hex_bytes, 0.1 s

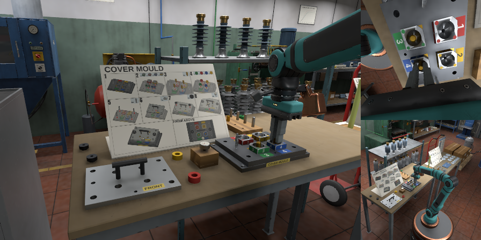R 300 255 646, 0 100 0, -40 0 92, 12. Base. Camera 315, 0 30 95, 100 -1 0

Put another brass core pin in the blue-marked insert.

800800800800800800C70800800800
